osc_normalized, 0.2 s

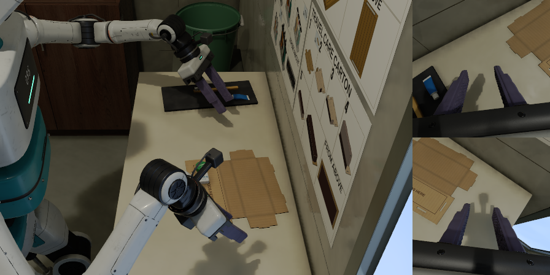R 523 -244 111, 53 20 -82, 35 -94 0, 45. L 605 217 84, 53 -30 -80, -51 -86 -1, 51. Base. Camera 356 -806 853, 14 75 -65, 98 -18 1

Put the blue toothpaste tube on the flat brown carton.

[0.000, 0.000, 0.000, 0.000, 0.000, 0.000, 0.30, 0.076, 0.185, -0.005, -0.001, -0.010, 0.223, 0.20, 0.000, 0.000, 0.000]
